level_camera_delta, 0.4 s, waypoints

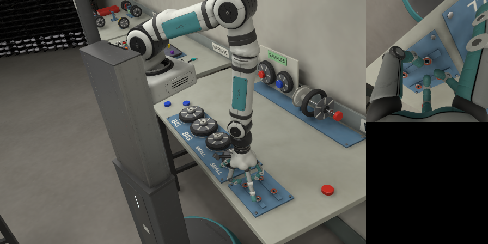R 90 908 976, 0 100 0, 91 0 42, 30, tips 0 -24 132, 112 -36 129, 14 18 132, -14 19 132, -111 -36 131. Base. Camera 957, -9 53 85, 99 17 0

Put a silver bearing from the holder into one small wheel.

R500515499500500500503t500499500i500500499m501501501r499501501l498499498
